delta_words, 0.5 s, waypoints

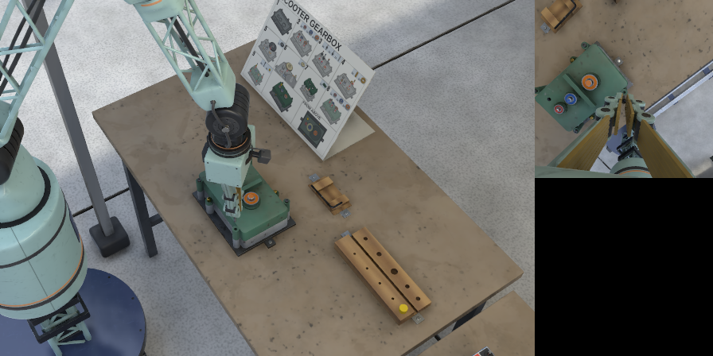R -78 1367 950, 0 100 0, -24 0 -97, 7. Camera 1547, 0 80 60, 100 0 0

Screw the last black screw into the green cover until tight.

R right 1 down 23 near 1 tipaway 0 close 7
